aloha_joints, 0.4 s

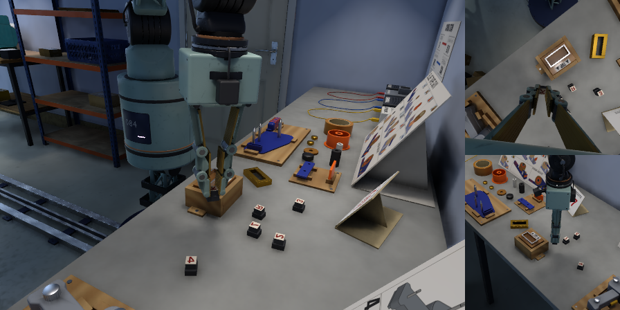R joints -50 39 113 -4 29 7, 490 530 927, 1 -3 -100, -72 69 -3, 17. Torso joints 157. Camera 934 782 1217, -82 -39 -41, -45 89 4
[-0.871, 0.685, 1.968, -0.067, 0.505, 0.128, 0.09, 0.157]

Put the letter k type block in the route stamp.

[-0.914, 0.618, 2.085, -0.106, 0.517, 0.790, 0.00, 0.157]
